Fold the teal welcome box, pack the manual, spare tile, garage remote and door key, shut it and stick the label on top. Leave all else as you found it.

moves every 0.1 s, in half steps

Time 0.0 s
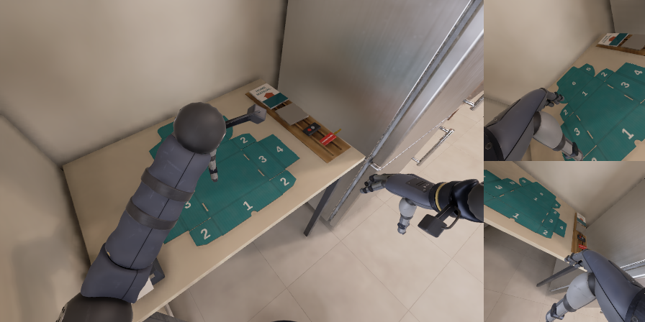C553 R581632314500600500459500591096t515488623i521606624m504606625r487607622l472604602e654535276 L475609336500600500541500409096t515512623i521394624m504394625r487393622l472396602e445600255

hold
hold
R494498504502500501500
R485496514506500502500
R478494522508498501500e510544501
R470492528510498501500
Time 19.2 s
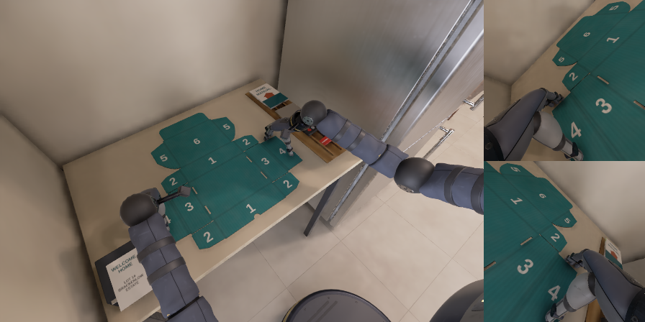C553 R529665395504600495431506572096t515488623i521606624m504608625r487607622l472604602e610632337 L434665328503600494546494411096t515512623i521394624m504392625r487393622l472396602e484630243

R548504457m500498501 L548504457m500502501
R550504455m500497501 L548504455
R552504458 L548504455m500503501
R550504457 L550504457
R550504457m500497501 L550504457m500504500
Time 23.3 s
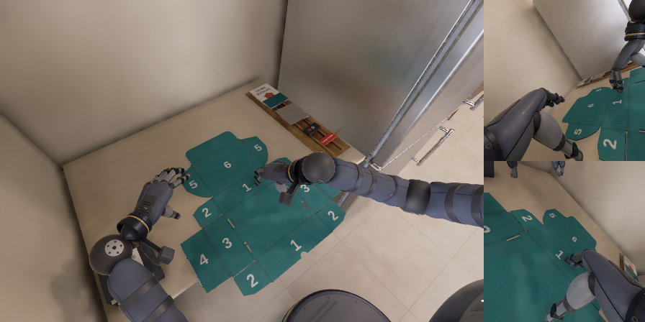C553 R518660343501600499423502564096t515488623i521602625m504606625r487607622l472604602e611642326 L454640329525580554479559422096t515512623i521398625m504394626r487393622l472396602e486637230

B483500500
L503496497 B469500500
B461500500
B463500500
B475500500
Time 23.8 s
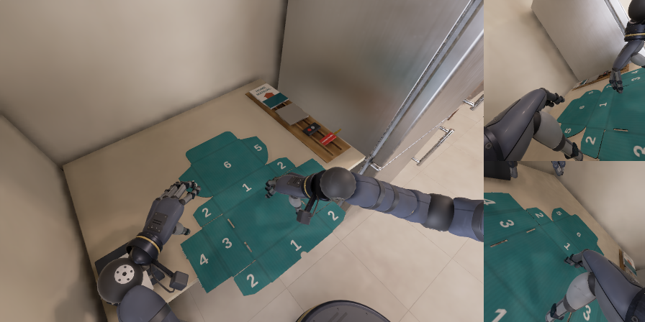C553 R528660330501600499423501564096t515488623i521602625m504606625r487607622l472604602e620642314 L464639316525580554479559422096t515512623i521398625m504394626r487393622l472396602e495637218

hold
hold
hold
hold
hold
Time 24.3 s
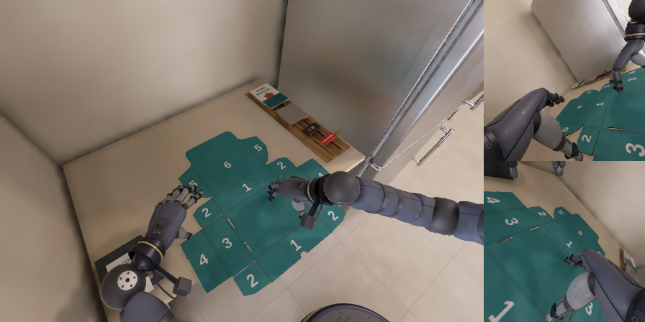C553 R528660329501600499423502564096t515488623i521602625m504606625r487607622l472604602e622642312 L465640315525580554479559422096t515512623i521398625m504394626r487393622l472396602e497637216

hold
hold
hold
hold
hold
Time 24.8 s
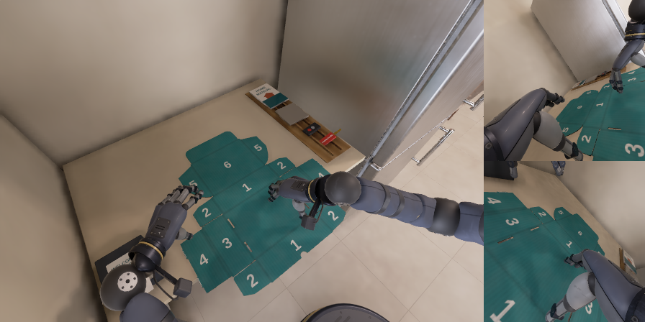C553 R528660328501600499423502564096t515488623i521602625m504606625r487607622l472604602e622642312 L465640315525580554479559422096t515512623i521398625m504394626r487393622l472396602e497637216

R499508502 L498502499504510501500t500493502i500505500m500507500r500508500l500505503
R497520503 L494504500508520501500t500488502i500509500m500512500r500512500l500509505
R497526503 L493504502511524499500t500489501r500512500l501509504
R499524504 L494504500510524501500t500490499i500505498m499511499r500512500l501510504
R499522504 L494504498510524501500t500491499i500507499m499511499r500512500l500508503
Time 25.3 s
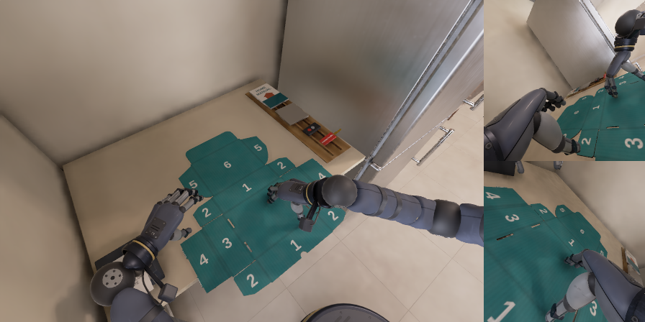C553 R528664329501600499423502564096t515488623i521602625m504606625r487607622l472604602e622643311 L464641315533577555469563429079t515500625i521408626m504405626r488406622l472405607e494633222

R499520502502500501500 L496502499510522501500t500489500i500511500m500512500r500512500l500510502
R500518500507500504500 L497502501506514500500t500487500i500512500m500512500r500511500l500508501
R503516499514500509500 Lt500496500i500501500m500501500r500503500
R503512497515500511500 Lt501486498i500506499m500503499r500503500l500504499
R506512496517500512500m500502500 Lt500497500i500504500m500503500
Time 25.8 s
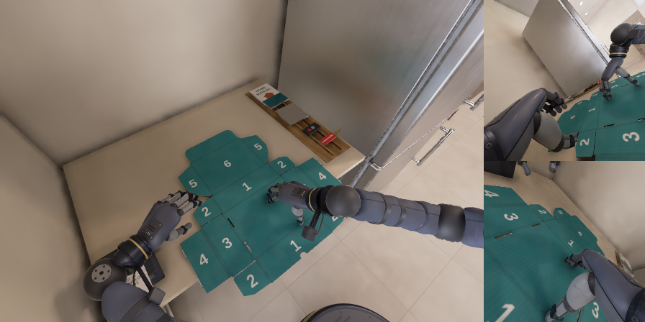C553 R527666329494599509424490564096t515486622i521602625m504605625r487607622l472604602e626645309 L464641315540574555460567438050t515484624i521420625m504419625r488421622l473419610e491628226

R505512497519500513500 Lt500497500i500503500m500502500l500502500
R505514497519500513500t501502501m501502500 Lt500487498i500508499m500506500l500501500
R503514499519500513500 Lt500501500i501500500m500501500
R503514499517500512500t501503501m501502500
R502516501510500508500
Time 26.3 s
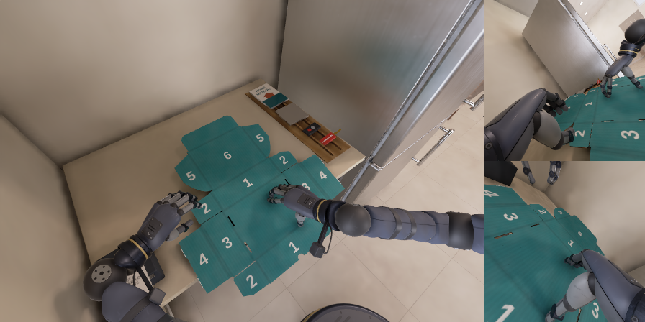C553 R528666329482595526426470561096t515486622i521602625m504606625r487607622l472604602e633648305 L464641315539574555460567438040t515479624i521425625m504424625r488423622l473421609e491628226

Li500499500
Rt501504502
hold
hold
Rt502505502
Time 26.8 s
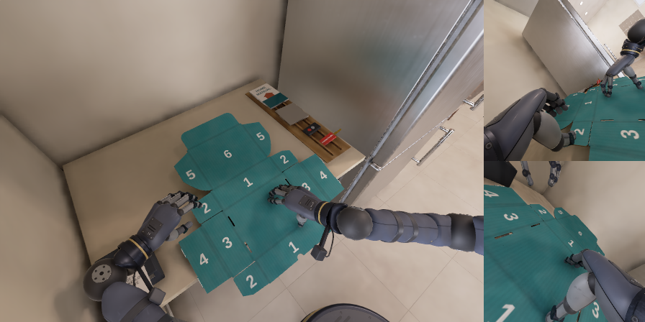C553 R528666329481594527427468560096t514486622i521602625m504607625r487607622l472604602e633649305 L464641314539574555460567438044t515482624i521424625m504423625r488423622l473421609e491628226

Rm500501501 L497502503
L496502505
Rt502506502
hold
hold
Rt503506502 L493532515506502515500
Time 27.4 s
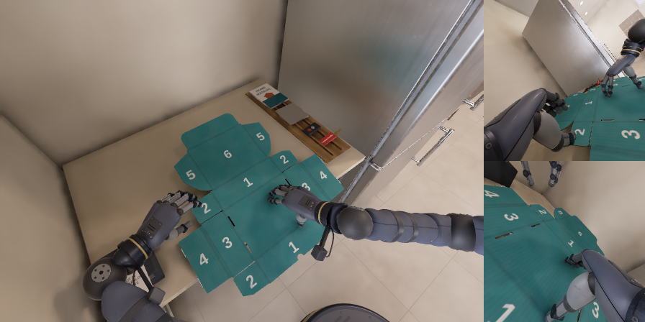C553 R528666328481594527427468560096t514487623i521602625m504607626r487607622l472604602e633649305 L464641315539574555460567438044t515482624i521424625m504423625r488423622l473421609e491628226

L487560527512506529500
Rt503506502 L485574533514506534500
L486568531513506532500
Rt503507502 L503550530508502521500
L518526529
